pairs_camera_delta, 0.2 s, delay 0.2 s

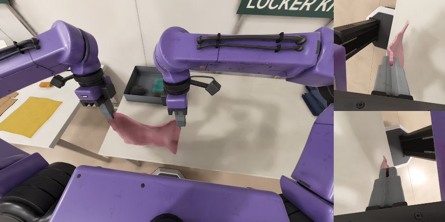R 47 35 373, 16 75 64, -17 66 -74, 3. L -197 12 390, 5 75 66, 11 -66 74, 3. Base. Head 7 57. Camera 1485, 0 -54 -84

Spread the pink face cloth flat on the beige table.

R: position x=-8 y=+21 z=-7 rotation rx=-7.0 ry=-1.9 rz=-1.5 grip=-3 | L: position x=-15 y=+19 z=-10 rotation rx=-6.5 ry=-2.2 rz=+2.9 grip=-3 | base forward=+0 left=+0 turn_left=+0.0 | head pan=-0.1 tilt=+0.0
